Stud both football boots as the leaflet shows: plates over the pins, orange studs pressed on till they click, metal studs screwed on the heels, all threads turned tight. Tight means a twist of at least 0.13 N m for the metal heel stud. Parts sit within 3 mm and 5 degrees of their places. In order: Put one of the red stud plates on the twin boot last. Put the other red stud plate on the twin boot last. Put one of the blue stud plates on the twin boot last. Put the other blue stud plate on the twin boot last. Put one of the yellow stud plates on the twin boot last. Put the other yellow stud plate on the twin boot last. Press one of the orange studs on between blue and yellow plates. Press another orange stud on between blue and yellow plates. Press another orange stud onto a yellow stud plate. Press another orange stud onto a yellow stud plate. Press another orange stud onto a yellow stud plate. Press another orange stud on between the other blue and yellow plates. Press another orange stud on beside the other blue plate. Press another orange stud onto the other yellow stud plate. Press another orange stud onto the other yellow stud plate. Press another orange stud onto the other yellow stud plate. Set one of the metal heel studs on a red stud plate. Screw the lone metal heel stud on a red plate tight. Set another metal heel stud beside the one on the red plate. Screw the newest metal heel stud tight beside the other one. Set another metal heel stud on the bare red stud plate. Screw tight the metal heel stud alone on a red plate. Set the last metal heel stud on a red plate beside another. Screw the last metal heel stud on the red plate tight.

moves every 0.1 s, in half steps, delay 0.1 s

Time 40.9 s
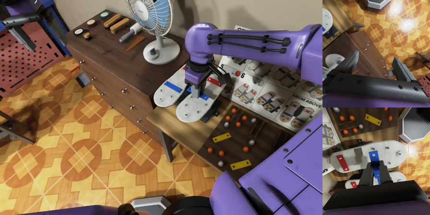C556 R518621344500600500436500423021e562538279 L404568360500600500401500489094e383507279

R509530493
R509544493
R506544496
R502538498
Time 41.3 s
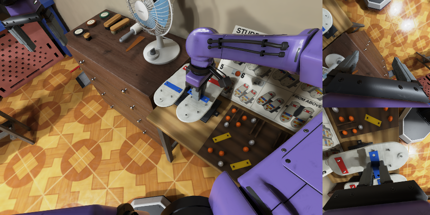C556 R519625343500600500436500423021e562539279 L404568360500600500401500489094e383507279

R500530500
R498522500
R500518498
R500514498
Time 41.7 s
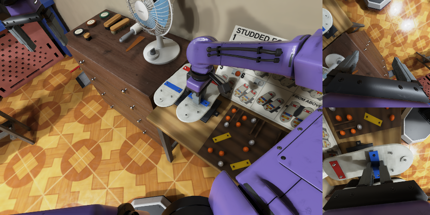C556 R519630343500600500436500423021e562540281 L403568360500600500401500489094e383507279

R500510500
R500506500
hold
hold
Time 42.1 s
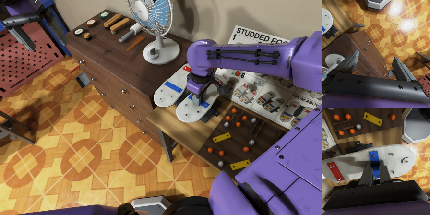C556 R519632343500600500436500423021e562541281 L404568360500600500401500489094e383507279

R500502500500500500510
R500502500500500500507
hold
hold
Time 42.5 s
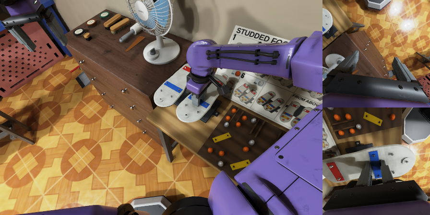C556 R519632343500600500436500423028e562541281 L403568360500600500401500489094e383507279

R500498500
R500484500
R500462498
R502434496500494500500
R509414489500484500505e523494462
